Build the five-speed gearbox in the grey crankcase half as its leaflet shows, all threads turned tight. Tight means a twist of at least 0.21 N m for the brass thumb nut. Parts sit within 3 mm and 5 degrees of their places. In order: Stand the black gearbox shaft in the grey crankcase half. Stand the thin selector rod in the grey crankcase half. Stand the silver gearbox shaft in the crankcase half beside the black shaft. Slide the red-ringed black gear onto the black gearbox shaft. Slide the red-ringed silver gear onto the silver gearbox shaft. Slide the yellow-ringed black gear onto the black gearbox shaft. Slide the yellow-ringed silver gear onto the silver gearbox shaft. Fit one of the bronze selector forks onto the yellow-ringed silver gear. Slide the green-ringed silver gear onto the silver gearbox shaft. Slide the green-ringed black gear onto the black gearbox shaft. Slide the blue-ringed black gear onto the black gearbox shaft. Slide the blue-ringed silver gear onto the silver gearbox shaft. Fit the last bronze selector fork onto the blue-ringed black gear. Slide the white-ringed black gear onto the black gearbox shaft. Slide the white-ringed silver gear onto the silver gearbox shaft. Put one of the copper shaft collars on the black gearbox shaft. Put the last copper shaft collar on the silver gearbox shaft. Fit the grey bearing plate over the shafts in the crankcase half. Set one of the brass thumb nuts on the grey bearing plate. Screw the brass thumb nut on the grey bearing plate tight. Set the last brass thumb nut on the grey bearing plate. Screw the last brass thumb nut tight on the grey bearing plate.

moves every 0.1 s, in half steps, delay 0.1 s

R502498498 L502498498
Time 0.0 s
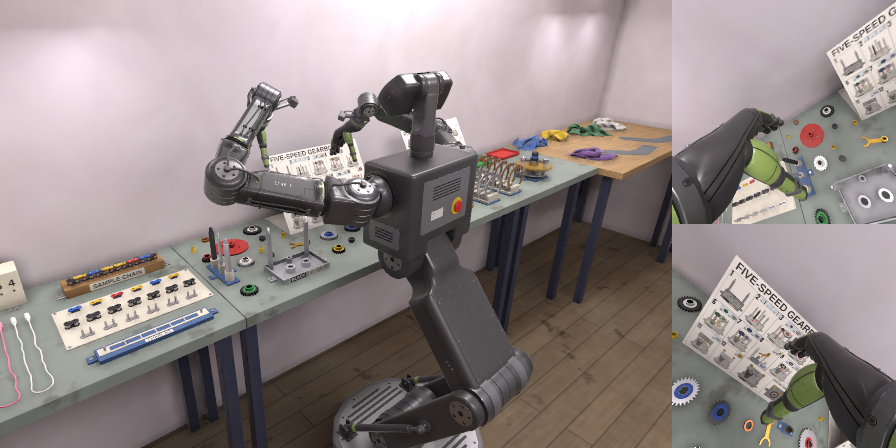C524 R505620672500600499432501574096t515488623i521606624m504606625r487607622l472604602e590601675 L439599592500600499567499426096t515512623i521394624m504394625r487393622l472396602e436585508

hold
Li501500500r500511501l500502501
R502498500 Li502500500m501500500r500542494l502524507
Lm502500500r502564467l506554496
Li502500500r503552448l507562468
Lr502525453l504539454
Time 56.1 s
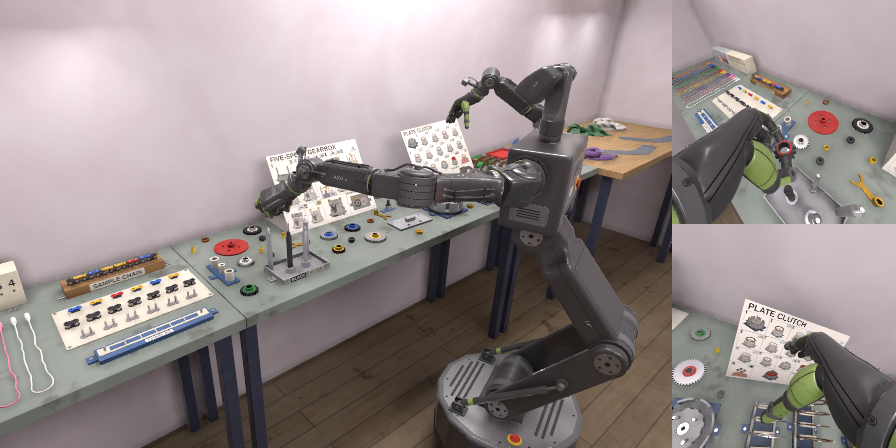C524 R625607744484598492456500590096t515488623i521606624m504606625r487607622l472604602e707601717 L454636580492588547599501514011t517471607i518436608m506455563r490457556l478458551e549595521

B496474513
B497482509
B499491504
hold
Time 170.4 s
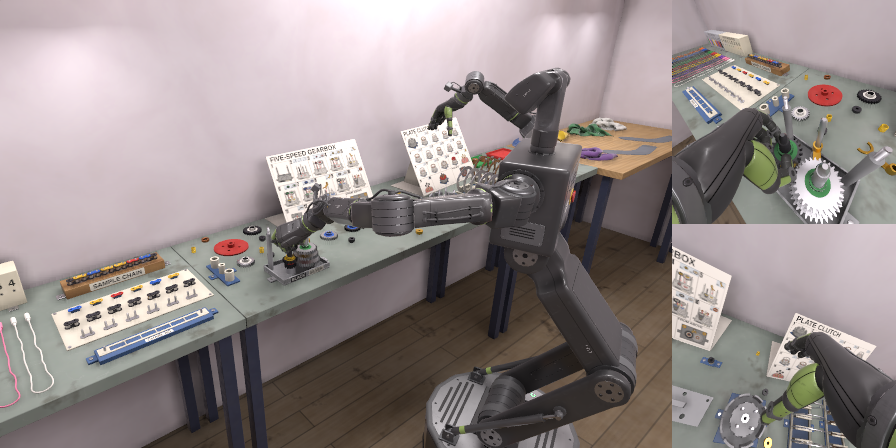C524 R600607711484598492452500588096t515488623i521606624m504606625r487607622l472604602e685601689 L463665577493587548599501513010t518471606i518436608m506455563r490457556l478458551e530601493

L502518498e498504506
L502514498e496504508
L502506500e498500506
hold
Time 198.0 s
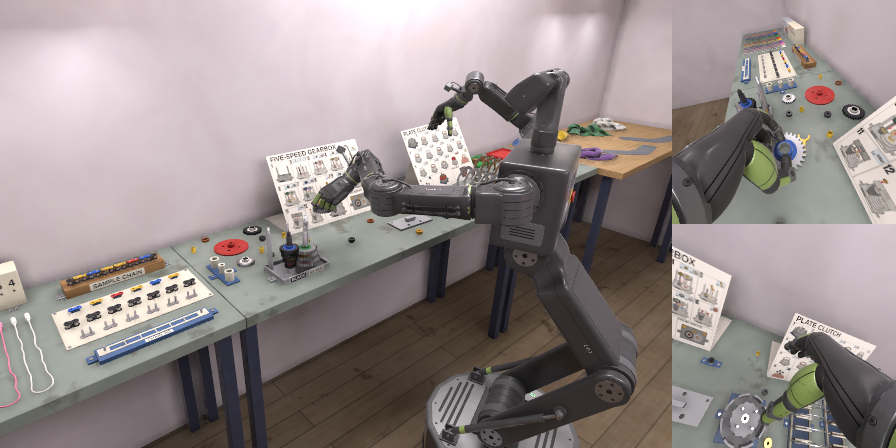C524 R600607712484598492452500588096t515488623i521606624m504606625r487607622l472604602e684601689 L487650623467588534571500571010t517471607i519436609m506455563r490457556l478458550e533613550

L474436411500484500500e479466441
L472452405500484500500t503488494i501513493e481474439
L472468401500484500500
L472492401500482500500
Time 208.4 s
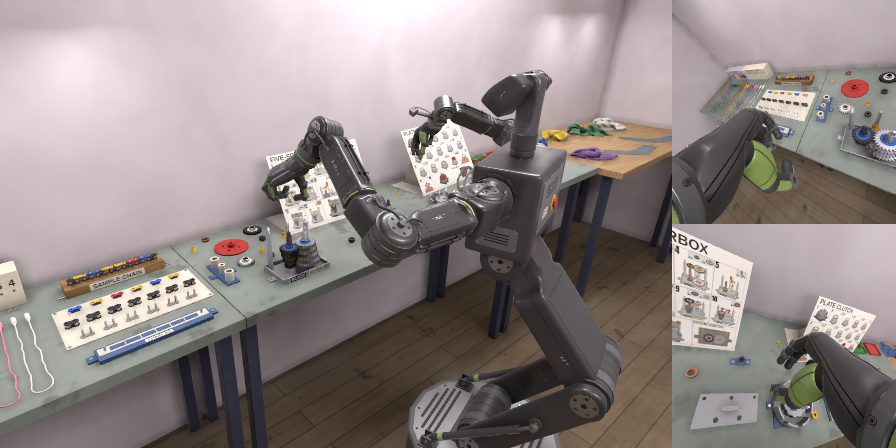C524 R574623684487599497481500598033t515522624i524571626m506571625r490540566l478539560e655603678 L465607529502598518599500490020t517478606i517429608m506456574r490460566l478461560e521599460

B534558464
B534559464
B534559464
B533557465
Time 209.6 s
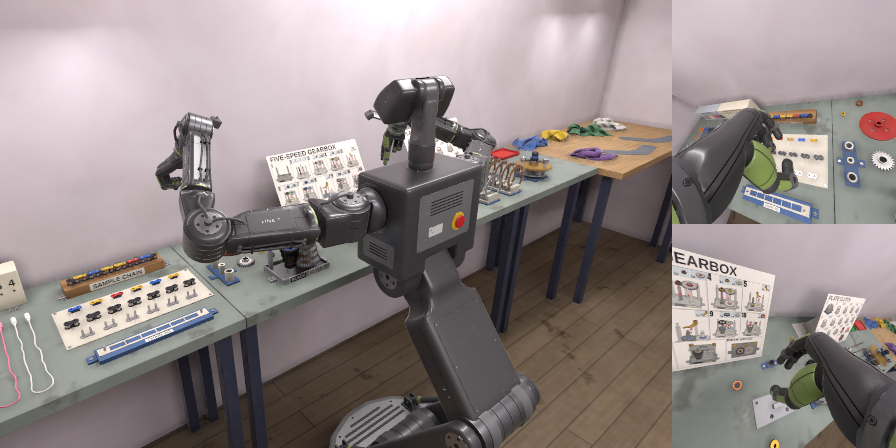C524 R542623669487599501507500600033t515522624i524571626m506571625r490540566l478539560e621603643 L397607548507598517593500464020t517478606i517429608m506456574r490460566l478461560e434599467

hold
hold
hold
hold
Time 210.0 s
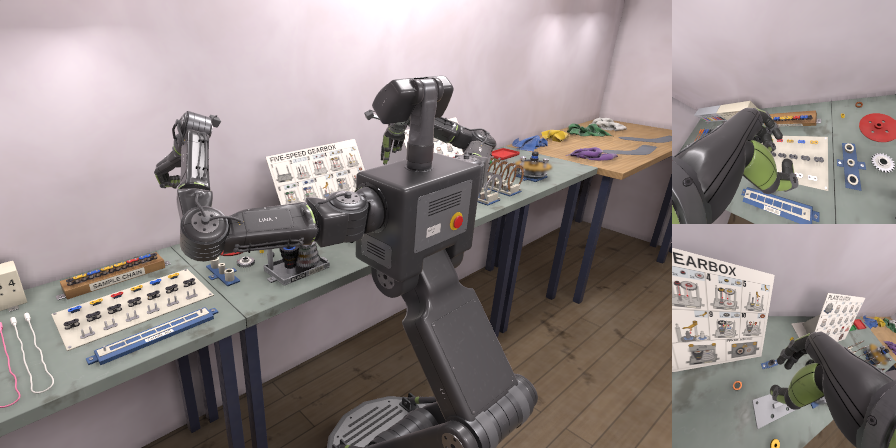C524 R543623669486599501507500600033t515522624i524571626m506571625r490540566l478539560e620603643 L397607549506598517593500464020t517478606i517429608m506456574r490460566l478461560e432599467

hold
hold
hold
hold
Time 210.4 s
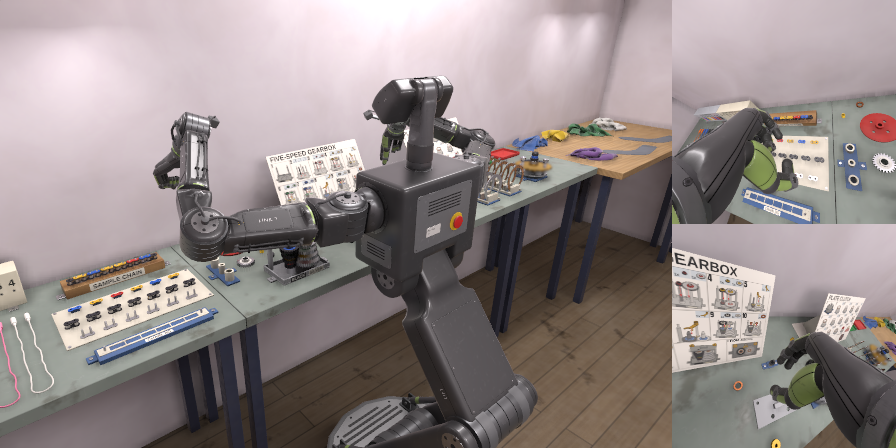C524 R542623669487599501507500600033t515522624i524571626m506571625r490540566l478539560e619603643 L396607549506598517593500464020t517478606i517429608m506456574r490460566l478461560e432599467

hold
R485502489
R465506476
R444520464500502500500e451488516 Le500502500
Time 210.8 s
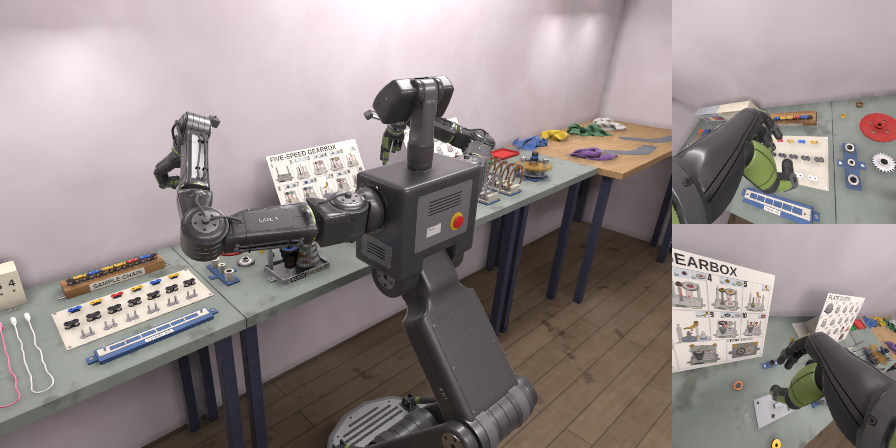C524 R541623669486599501508500600033t515522624i524571626m506571625r490540566l478539560e618603643 L397607549506598517593500464020t517478606i517429608m506456574r490460566l478461560e432599467

R432534457500506498500e441472517
R426542451500512498500e421462515
R426546449500518496500e411462514
R426548451500520496500e398460506
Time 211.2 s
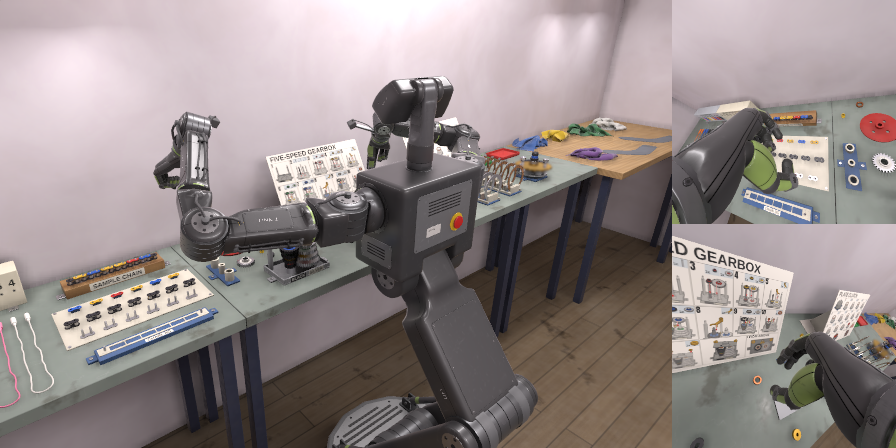C524 R527630660488599501512500599033t515522624i524571626m506571625r490540566l478539560e605599647 L396607549506598517593500464020t517478606i517429608m506456574r490460566l478461560e432599467

R426548451500520498500e390458497
R426550451498520498500e389460489
R428550453498520498500e387462479
R428552453498520498500e385464469
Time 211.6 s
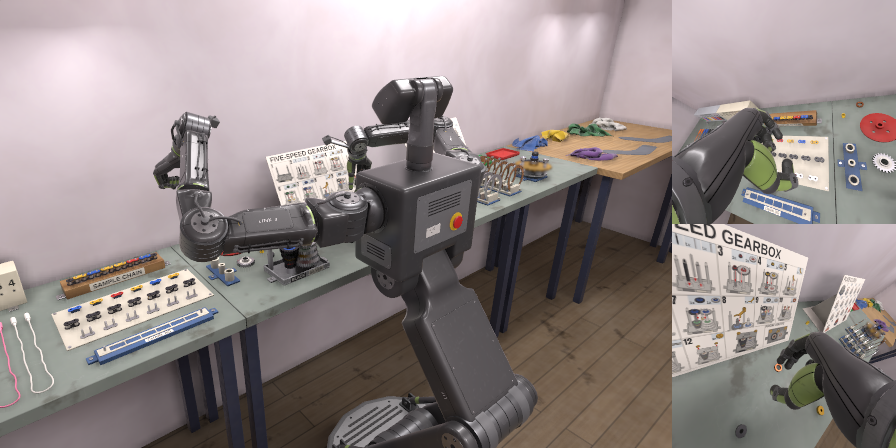C524 R511641649491600503527500596033t515522624i524571626m506571625r490540566l478539560e582590647 L396607549506598517593500464020t517478606i517429608m506456574r490460566l478461560e432599467

R428552453500520498500e384470459
R428552455500520496500e388498457
R428552455498520496500
R430554453496522498500
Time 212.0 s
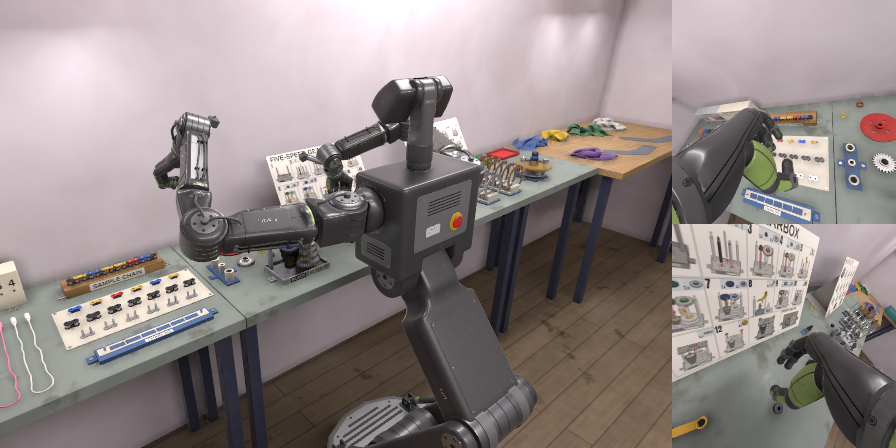C524 R495653639494600503541499591033t515522624i524571626m506571625r490540566l478539560e557585639 L396607548506598517593500464020t517478606i517429608m506456574r490460566l478461560e432599467

R432556455498524498500
R436556459498526496500
R442552464498526496500e427582443
R463540476498524498500e454578456
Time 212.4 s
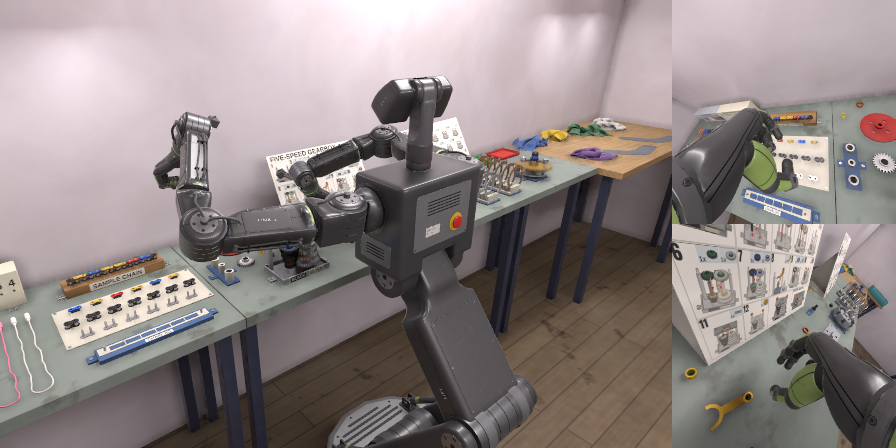C524 R480666630498600502557500582033t515522624i524571626m506571625r490540566l478539560e537597628 L396607549506598517593500464020t517478606i517429608m506456574r490460566l478461560e432599467

R485528489498520498500e475556471
R498510498498512500500e485528485
hold
hold
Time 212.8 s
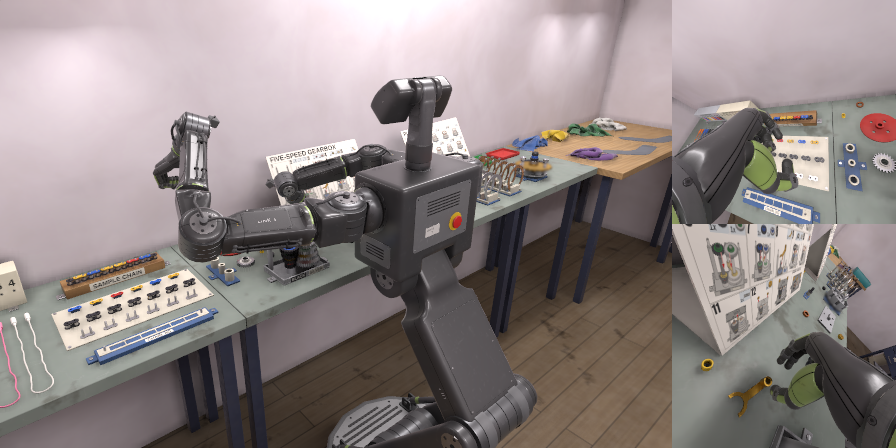C524 R474672626500600500568500573033t515522624i524571626m506571625r490540566l478539560e530609621 L396607549506598517593500464020t517478606i517429608m506456574r490460566l478461560e432599468

hold
hold
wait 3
R504498502
hold
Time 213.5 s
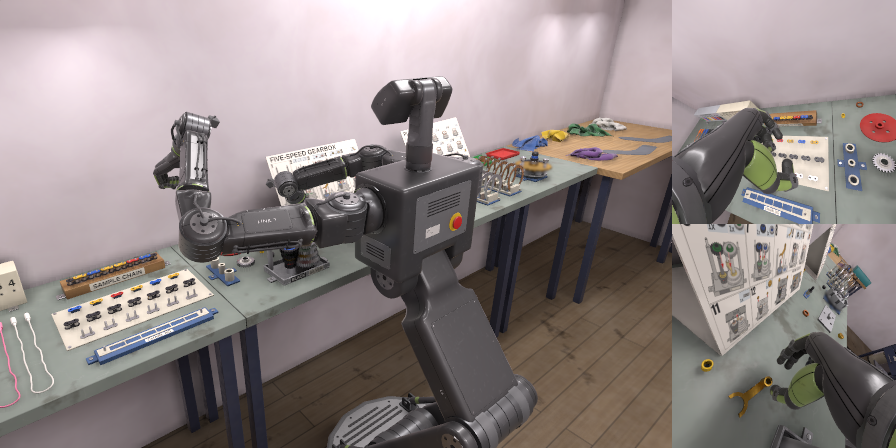C524 R474672626500600500568500573033t515522624i524571626m506571625r490540566l478539560e530609621 L396607549506598517593500464020t517478606i517429608m506456574r490460566l478461560e432599468

hold
hold
R498512496
R494526494500498500500
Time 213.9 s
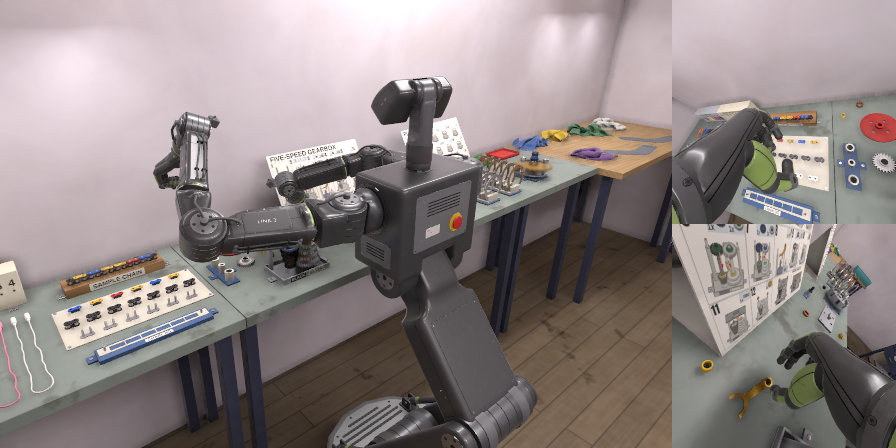C524 R474672626500600500568500573033t515522624i524571626m506571625r490540566l478539560e530609622 L396607549506598517593500464020t517478606i517429608m506456574r490460566l478461560e432599468

R496536494e495538486
R500536496
R504534498
R504528500
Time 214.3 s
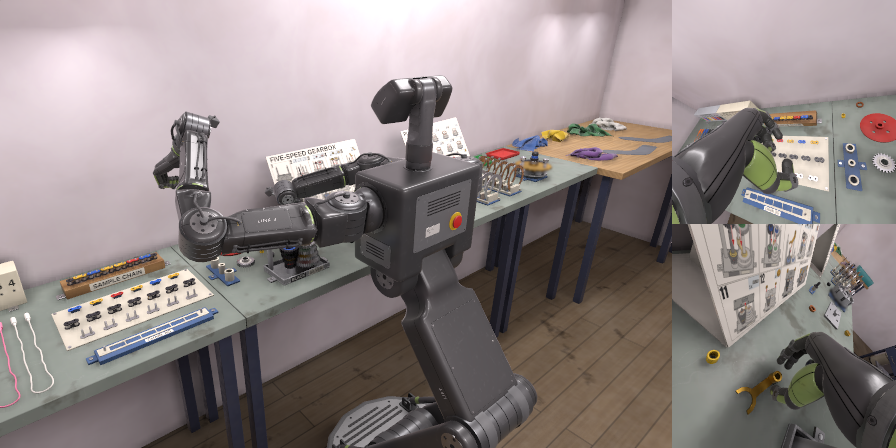C524 R473680625500600500567500574033t515522624i524571626m506571625r490540566l478539560e529615619 L396607549506598517593500464020t517478606i517429608m506456574r490460566l478461560e432599467

R502516500
hold
hold
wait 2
Rt500505500i500495500m500495500
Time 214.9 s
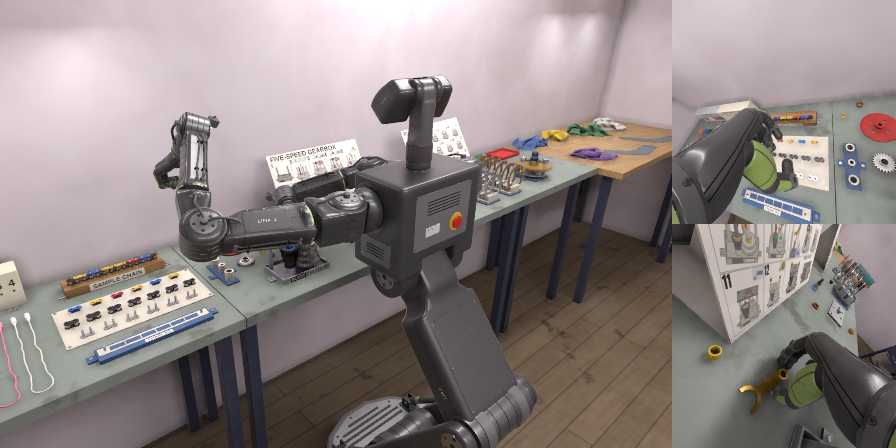C524 R473684625500600500567500574033t515522624i524571626m506571625r490540566l478539560e529618618 L396607548506598517593500464020t517478606i517429608m506456574r490460566l478461560e432599467

hold
Rt500505500i500494500m500495500
Rt500505500i500494500m500495500
Rt500505500i500494500m500495500
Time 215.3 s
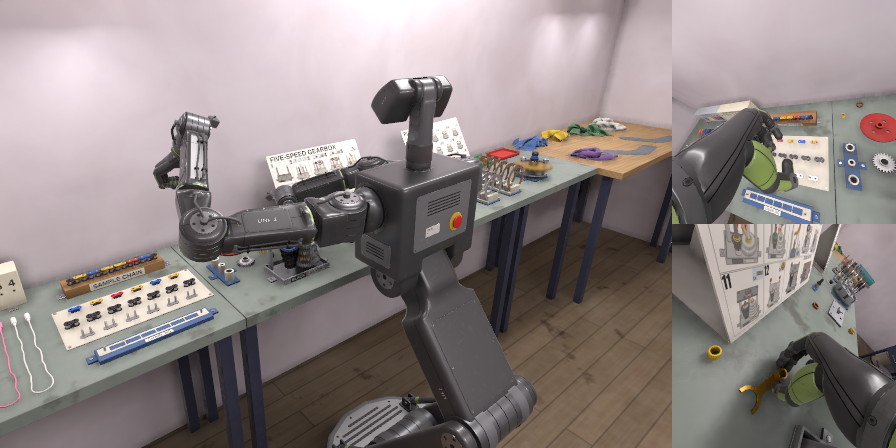C524 R473683625500600500567500574023t515527625i524565626m506566625r490540566l478539560e529617619 L396607548506598517593500464020t517478606i517429608m506456574r490460566l478461560e432599467

Rt500505500i500494500m500495500
Rt500505500i500494500m500495500
Rt500505500i500499500m500495500
Rt500506500m500495500
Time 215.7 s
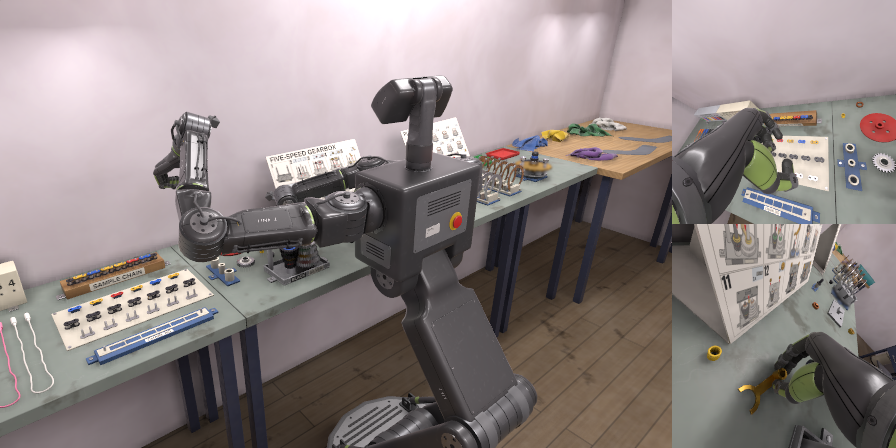C524 R473683625500600500568500574013t515532625i524560626m506560626r490540566l478539560e529617619 L396607549506598517593500464020t517478606i517429608m506456574r490460566l478461560e432599467

Rt500502499i499499499m500499499
Rt501507498i499493498m500497498r500500499
Rt501511496i498490497m500495497r500500497l501501497
Ri499491498
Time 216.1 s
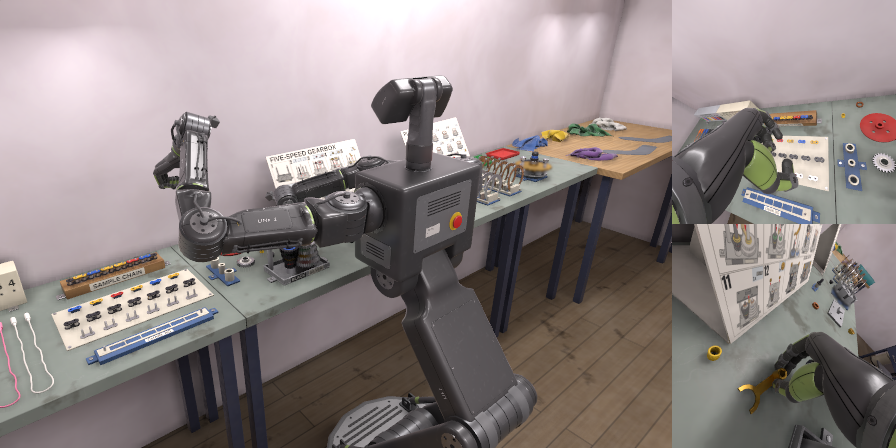C524 R473683625500600500567500574011t515533625i524560626m506558625r490540566l478539559e529617619 L396607549506598517593500464020t517478606i517429608m506456574r490460566l478461560e432599467

Rr500500497
Rr500500497l501501498
Rl501501498
Rr500500497l500500498
Rt502511497r500501497l500500498
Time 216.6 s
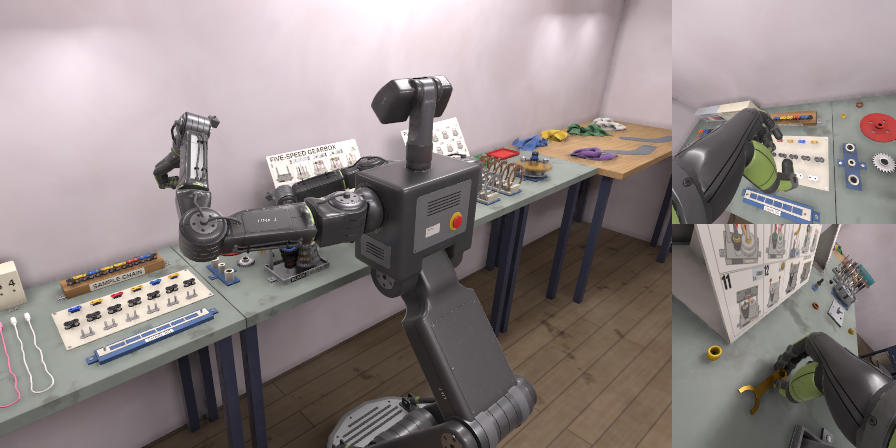C524 R473683625500600500568500574010t514533624i525558626m506558625r490540561l479540555e529617619 L396607549506598517593500464020t517478606i517429608m506456574r490460566l478461560e432599467

R504494500
R504486500r500501497l500501498
R502476500
R502470500
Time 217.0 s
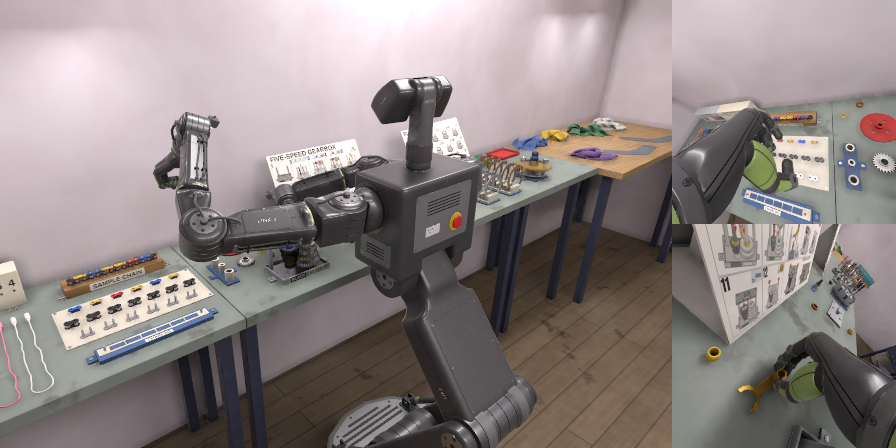C524 R473682625500600500568500574010t515533625i525558626m506557625r490541558l478541553e529617619 L396607549506598517593500464020t517478606i517429608m506456574r490460566l478461560e432599467

R504474500r500501499l500501498
R504484500t502513496i498492497
Rt502514496m500495498r500501499
Rt502516495i498491497r500501499
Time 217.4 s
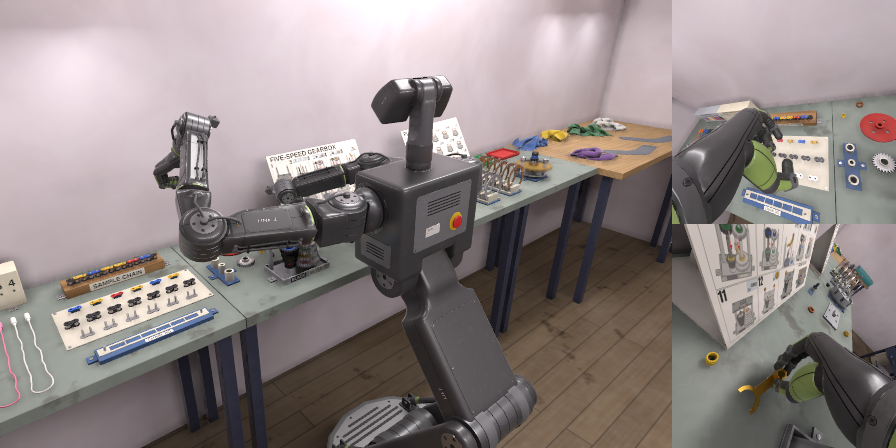C524 R473678625500600500568500574010t515533625i525558626m506557625r490542557l478542551e530615620 L396607548506598517593500464020t517478606i517429608m506456574r490460566l478461560e432599467

hold
hold
hold
R502474498500490500500
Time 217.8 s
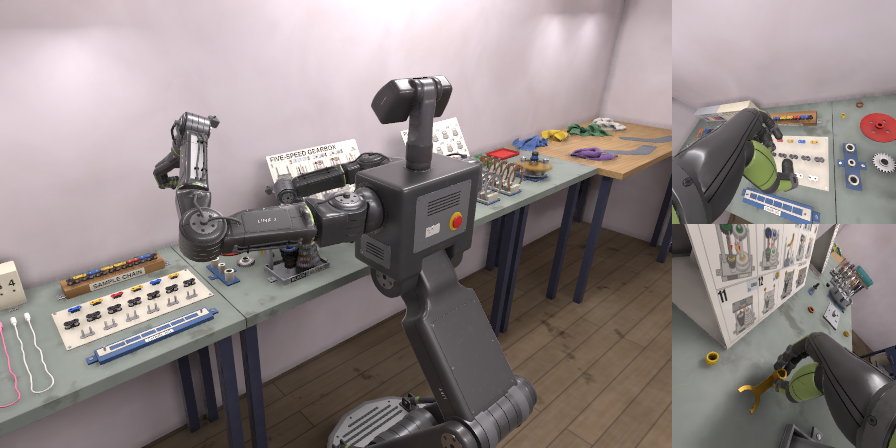C524 R473678625500600500567500574009t515533624i525558626m506558625r490543556l478542551e530615620 L396607549506598517593500464020t517478606i517429608m506456574r490460566l478461560e432599467

R502448494502478500500
R502428490502470502500
R499422484500466502500e511444518
R497418476500464500500
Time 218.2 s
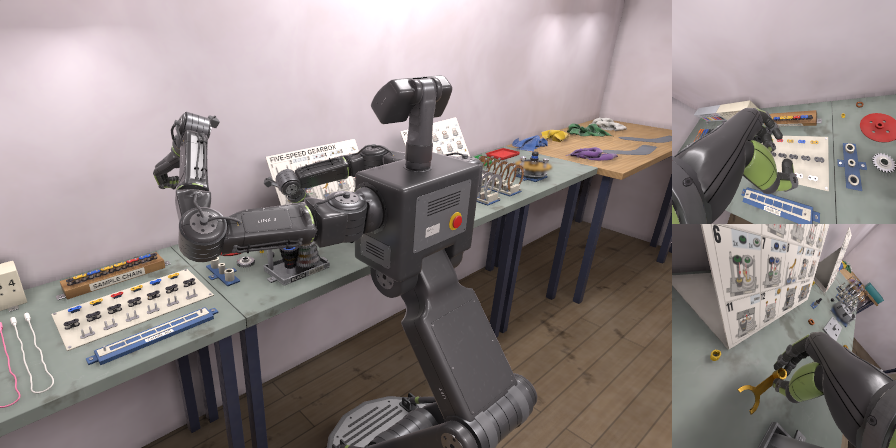C524 R472667624499600501554500584009t515533624i525558626m506558625r490543556l478542551e532609623 L396607549506598517593500464020t517478606i517429608m506456574r490460566l478461560e432599467

R497420470500462500500
R494424464500462500500
R492428460500462500500
R492432456500464502500e502448492
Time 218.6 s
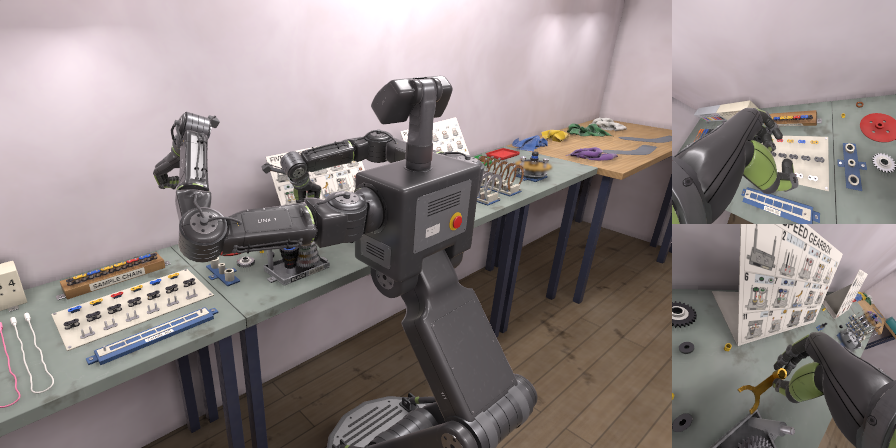C524 R471650617499600501528500596009t515533624i525558626m506558625r490543556l478542551e534598625 L396607548506598517593500464020t517478606i517429608m506456574r490460566l478461560e432599467

R492436454500464502500e503436488
R492442454500462500500e501444486
R490448452500462500500e501460488
R490456454498462502500
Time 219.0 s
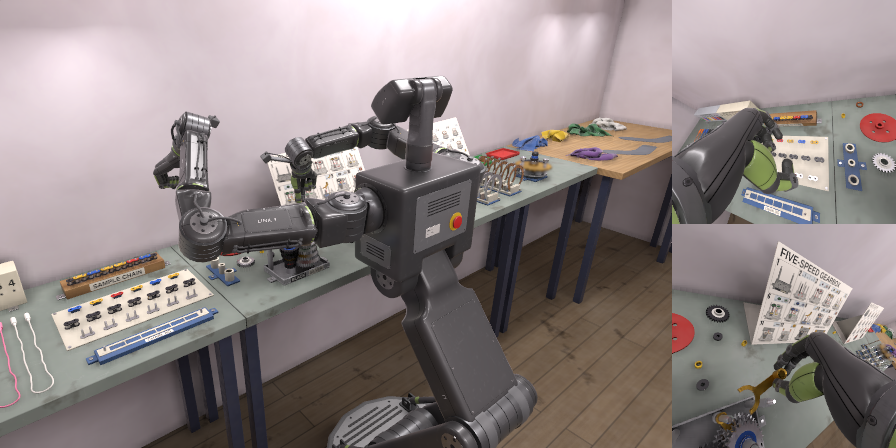C524 R468638607498600501501499600009t515533624i525558626m506558625r490543556l478542551e535586623 L396607548506598517593500464020t517478606i517429608m506456574r490460566l478461560e432599468

R492464454498462502500
R492472458500464500500e502478492
R492482460500464500500e502478492
R494494462500462502500t503515495m499494497e504488498
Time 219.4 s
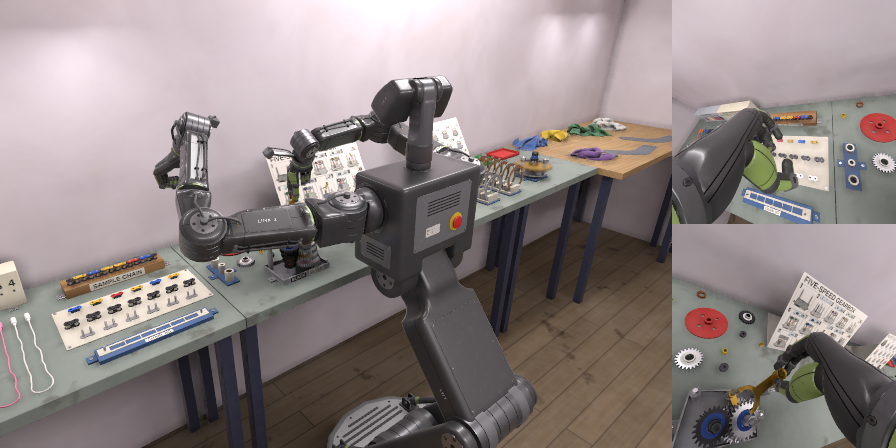C524 R466631598498600500473500596009t515533624i525558626m506558625r490543556l478542551e535581622 L396607549506598517593500464020t517478606i517429608m506456574r490460566l478461560e432599468

R495508468498462502500e504502506
R497524476498464500500
R497536484500464500500
R500544490500468502500i497490496
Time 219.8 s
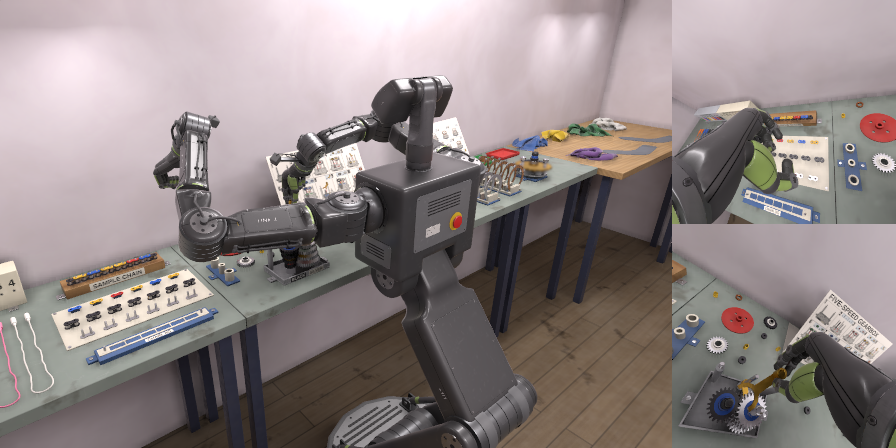C524 R464633592498600499450500587009t515534624i525558626m505557625r490543556l478542551e536580623 L396607548506598517593500464020t517478606i517429608m506456574r490460566l478461560e432599468

R502542494498476502500t502513496m501496499
R504526496498488500500t502510497i498492497m501497499
R504506498500496500500
hold
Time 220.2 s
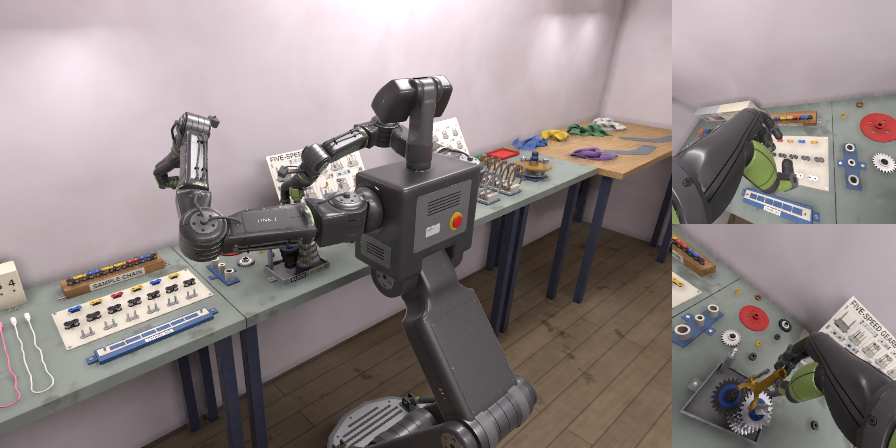C524 R464642590497600498436500577009t515534624i524559626m506558625r490543556l478542551e538585626 L396607549506598517593500464020t517478606i517429608m506456574r490460566l478461560e432599467

Rt501511497
hold
hold
R490504502500496500500
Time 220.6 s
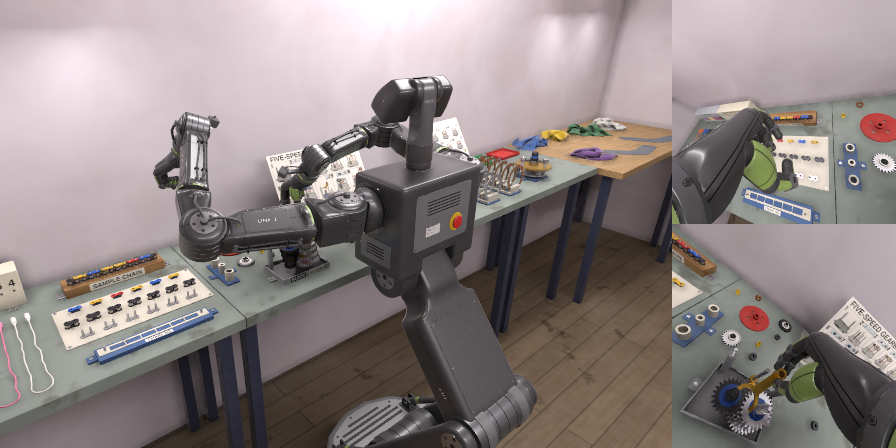C524 R464642590497600498435500576010t515533625i525558626m506558625r490543556l478542551e538585626 L396607548506598517593500464020t517478606i517429608m506456574r490460566l478461560e432599467

R480510501500494500500
R484516499500492500500
R492520498500494500500
R498520500
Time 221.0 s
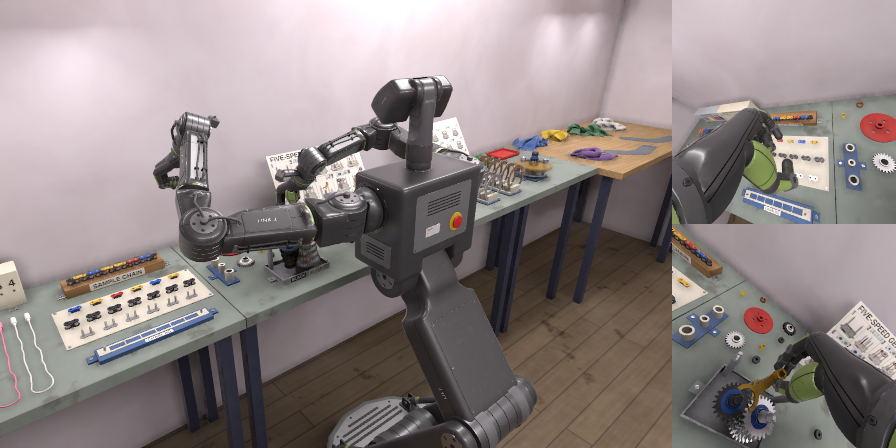C524 R460645590498600498432500573010t515533625i525558626m506558625r490543556l478542551e536587625 L396607549506598517593500464020t517478606i517429608m506456574r490460566l478461560e432599467

R502516502
R504508500500500502500
hold
hold
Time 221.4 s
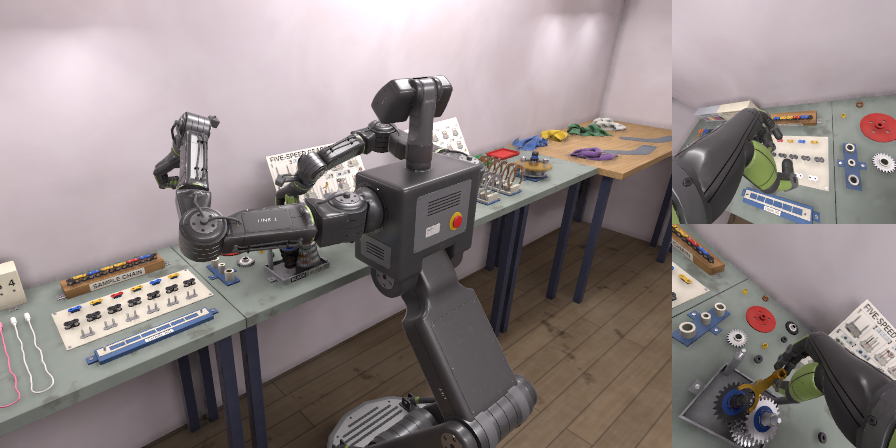C524 R460648590497600498432500573010t515533625i525558626m506558625r490543556l478542551e536589626 L396607549506598517593500464020t517478606i517429608m506456574r490460566l478461560e432599467

hold
R504506502
R504516502
R502520500500502500500
R502518500
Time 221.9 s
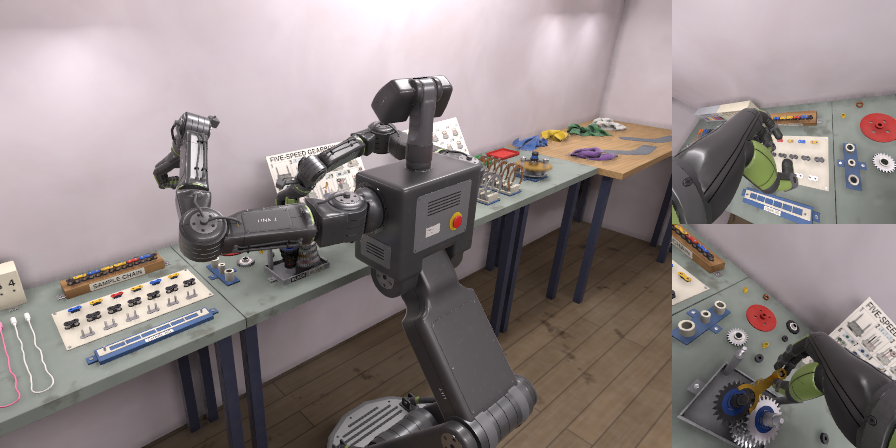C524 R460650591497600498432500573010t515533625i525558626m506558625r490543556l478542551e536591626 L396607549506598517593500464020t517478606i517429608m506456574r490460566l478461560e432599467

R502510500500502500500
hold
R504498500
hold
hold
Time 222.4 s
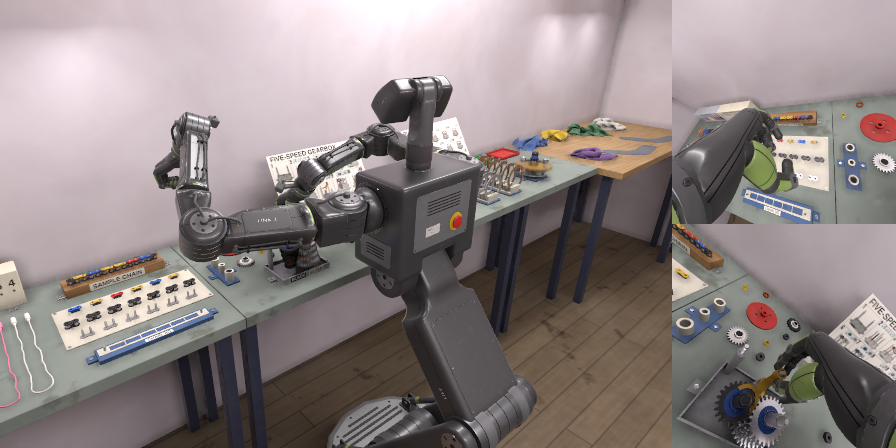C524 R460652591497600498433500574010t515533625i525558626m506558625r490543556l478542551e535592626 L396607548506598517593500464020t517478606i517429608m506456574r490460566l478461560e432599467

hold
R502512500e496532502
R502526500e494552502
R504520500
hold
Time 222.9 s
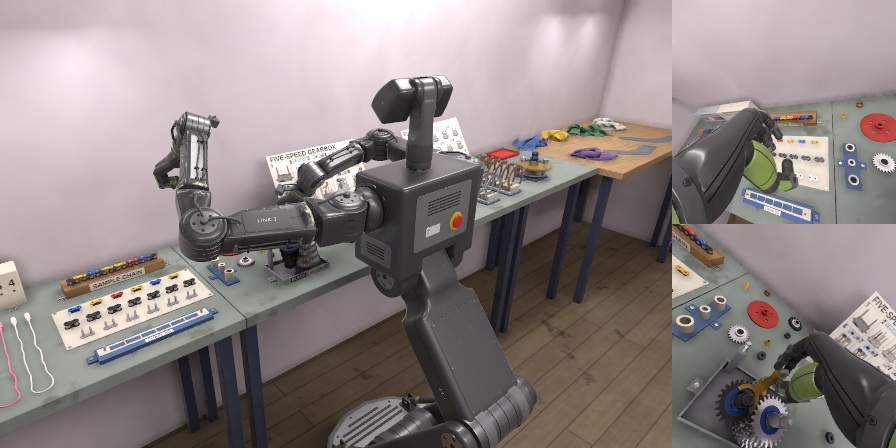C524 R460655590498600498433500574010t515533625i525558626m506558625r490543556l478542551e535598626 L396607548506598517593500464020t517478606i517429608m506456574r490460566l478461560e432599467

hold
hold
R502498500
R502498500
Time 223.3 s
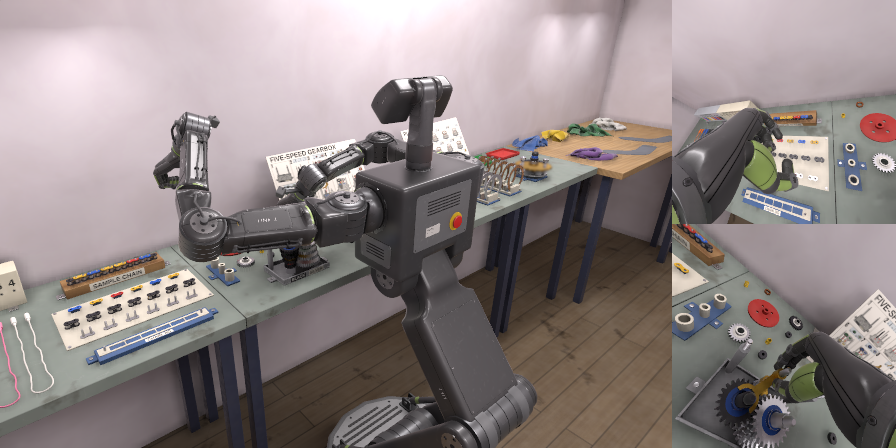C524 R460656590497600498433500574010t515533625i525558626m506558625r490543556l478542551e535599626 L396607548506598517593500464020t517478606i517429608m506456574r490460566l478461560e432599467

hold
hold
R504506498e496512496
R504514498500502500500e496524496 Le500498500
R504516498e496530498
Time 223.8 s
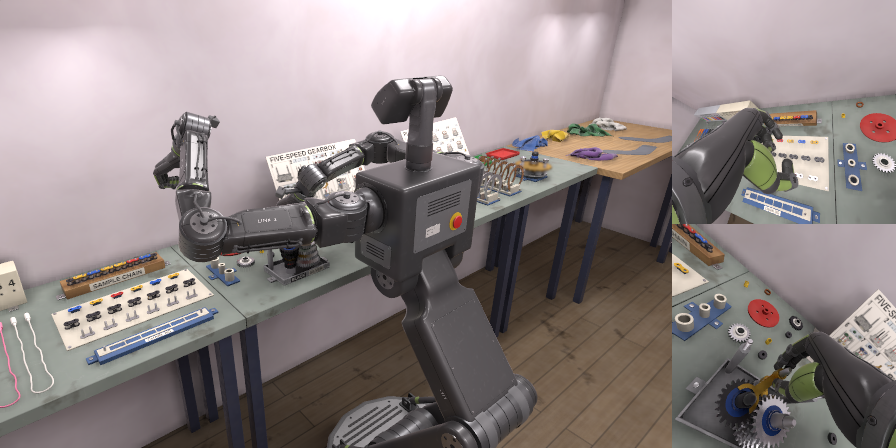C524 R460657590497600498433500574010t515533625i525558626m506558625r490543556l478542551e535600626 L396607549506598517593500464020t517478606i517429608m506456574r490460566l478461560e432599468

R502512500e496524498
R502510500e498516498
Re498506498
hold
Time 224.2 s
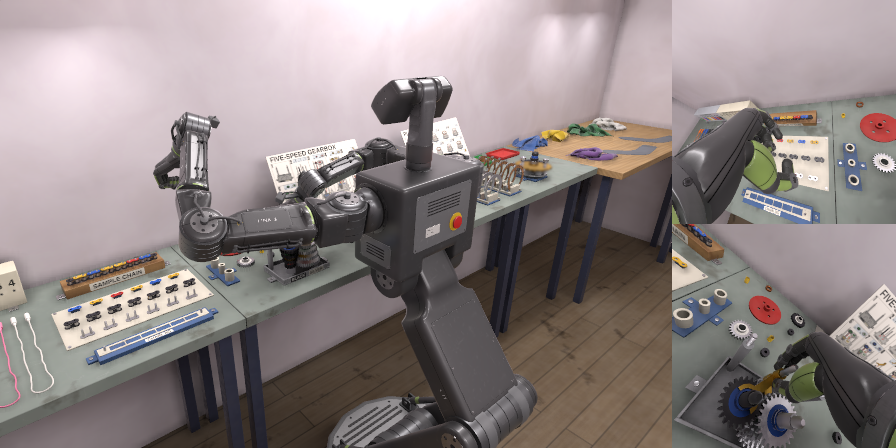C524 R460660590497600498433500575010t515533625i525558626m506558625r490543556l478542551e535605626 L396607549506598517593500464020t517478606i517429608m506456574r490460566l478461560e432599467

hold
hold
R504500498e498508498
R504500496e498514498
R504498496e498514496 Le502498496
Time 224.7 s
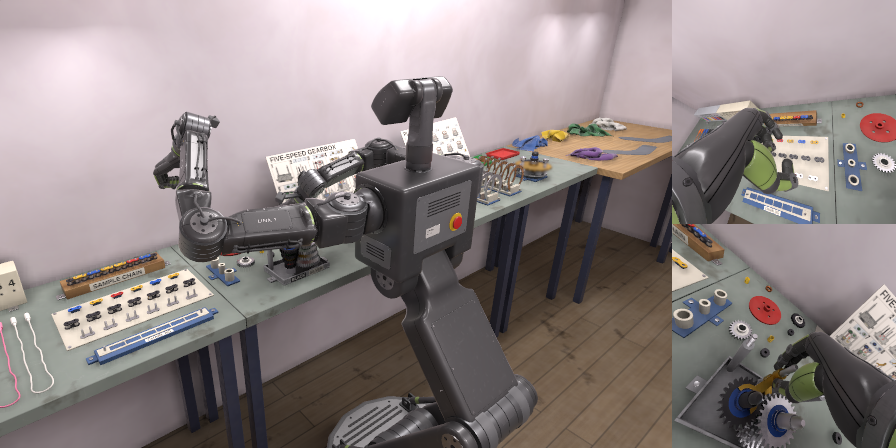C524 R460660590497600498433500575010t515533625i525558626m506558625r490543556l478542551e535605626 L396607549506598517593500464020t517478606i517429608m506456574r490460566l478461560e432599468

hold
hold
hold
hold
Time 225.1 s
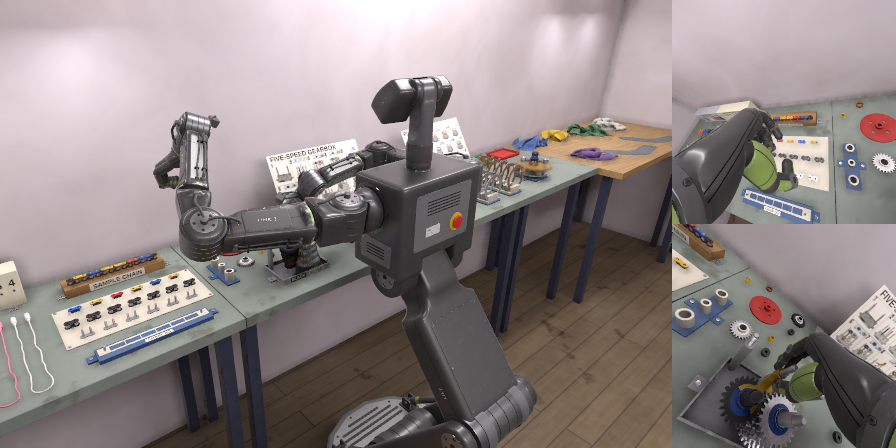C524 R460660590497600498433500574009t515533624i525558626m506558625r490543556l478542551e535607626 L396607549506598517593500464020t517478606i517429608m506456574r490460566l478461560e432599467

hold
Rt500505499i499497499m500498499
Rt500501500i500499500m500499500
Rt500498500i500502500m500502500
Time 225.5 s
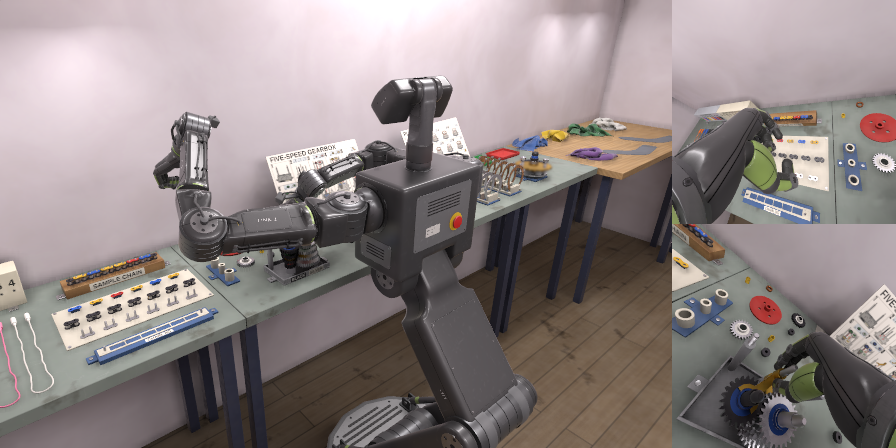C524 R460660590497600498433500574010t515533625i525559626m507558625r490543556l478542551e535607626 L396607549506598517593500464020t517478606i517429608m506456574r490460566l478461560e432599467

Rt500496500i500504500m500504500
Rt500490499i500511499m500511499r500499502l500499501
Rt500489499i499510499m500511499r500497503l501497503
Ri499506500m500507500r500498506l500499504
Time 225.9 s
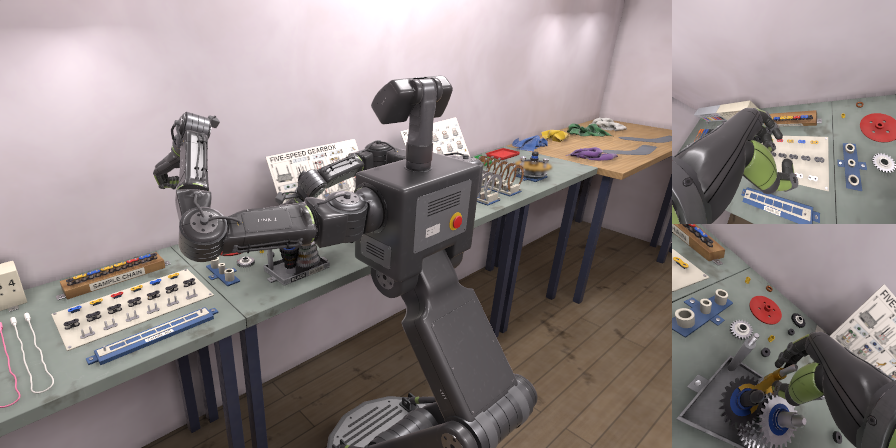C524 R460660590497600498433500575023t515527624i525566626m507565625r490542557l478541551e535607626 L396607548506598517593500464020t517478606i517429608m506456574r490460566l478461560e432599467

Rt500499500i499501500r500499504l501499503
R504498500m500499500r500500503l501499506
Rt500503501m500499500r500500502
Rr500500502
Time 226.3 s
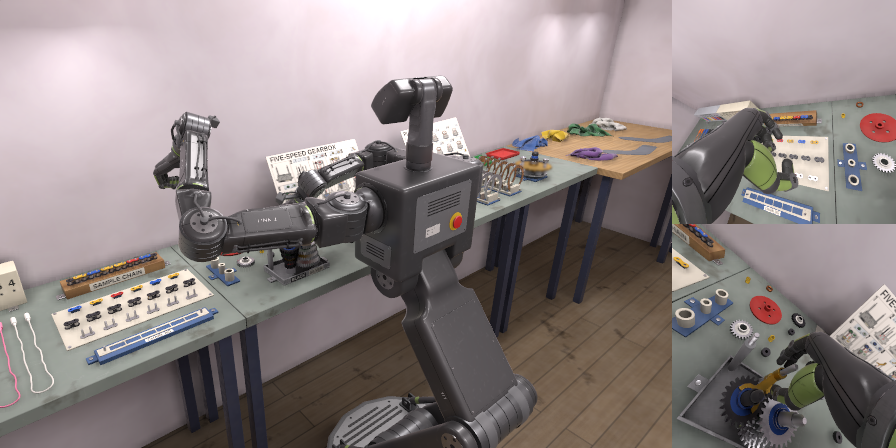C524 R460660590497600498433500574031t515523624i524569625m507569625r490540562l479539557e535607626 L396607549506598517593500464020t517478606i517429608m506456574r490460566l478461560e432599467

Rr500500502
Rr500500502
R502488500r500500502 L506500510t500502500i500497500
R502468500r500500502 L511504530
R504446500 L518514553t500502500
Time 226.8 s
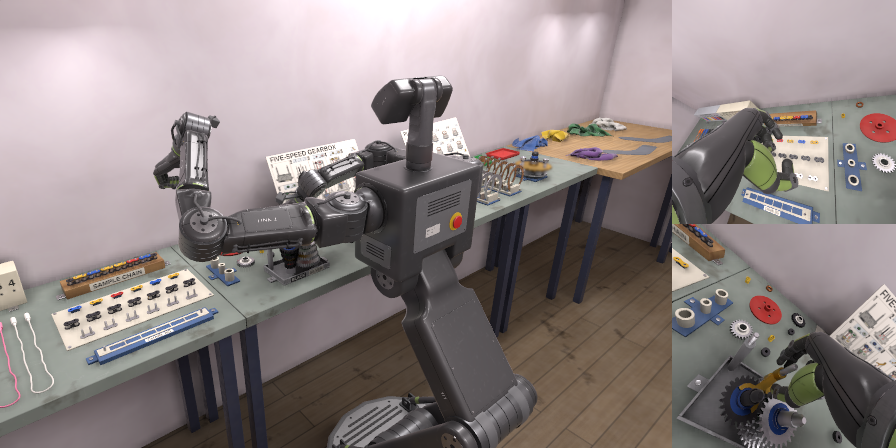C524 R460660590497600498433500574029t515524625i524569625m507569625r490540565l479539559e535607626 L396607549506598517593500464021t517478606i517428608m506456574r490460566l478461560e432599468

R504432500 L523528571500502500500
R512426507500504502500 L526540581504506500500
R531426525498512502500e521458515 L526548587508510498500
R552434544496516502500 L526552587508512498500
